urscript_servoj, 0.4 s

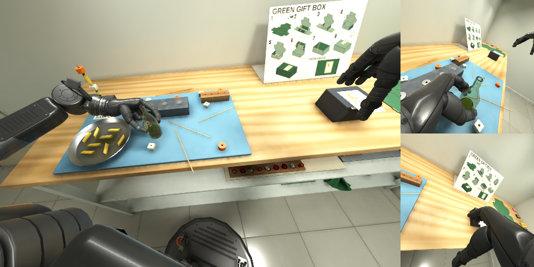R joints 123 48 -75 114 -96 98 -116, 469 -178 214, 0 0 -100, 100 0 0, 96, tips 15 -12 123, 21 106 124, 4 106 125, -13 107 122, -28 104 102. L joints 121 101 -112 115 141 -55 0, 372 303 73, -22 -79 -57, -96 27 0, 41, tips 15 -17 124, 23 -72 125, 6 -74 126, -10 -43 56, -22 -42 51. Torso joints 181. Base. Head 20 43. Camera 151 30 396, 57 25 -79, 34 -94 -6
servoj([2.1438, 0.8432, -1.3126, 1.9885, -1.6826, 1.7067, -2.0239]) # right
rq_move(0) # right
set_thumb([0.015, -0.012, 0.123]) # right
set_index([0.021, 0.106, 0.124]) # right
set_middle([0.004, 0.106, 0.125]) # right
set_ring([-0.013, 0.107, 0.122]) # right
set_little([-0.028, 0.104, 0.102]) # right
servoj([2.1055, 1.7603, -1.9480, 1.9991, 2.4671, -0.9542, 0.0041]) # left
rq_move(147) # left
set_thumb([0.015, -0.017, 0.124]) # left
set_index([0.023, -0.072, 0.125]) # left
set_middle([0.006, -0.074, 0.126]) # left
set_ring([-0.010, -0.043, 0.056]) # left
set_little([-0.022, -0.042, 0.051]) # left
set_torso([0.181])
set_base([0.000, 0.000, 0.0000])
set_head([0.3486, 0.7502])

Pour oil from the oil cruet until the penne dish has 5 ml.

servoj([2.0906, 1.7581, -1.9685, 1.9974, 2.4727, -0.9343, -0.0315]) # left
rq_move(186) # left
set_thumb([0.018, -0.039, 0.119]) # left
set_index([0.023, -0.061, 0.123]) # left
set_middle([0.006, -0.064, 0.123]) # left
set_ring([-0.010, -0.044, 0.056]) # left
set_base([0.000, 0.000, 0.0002])
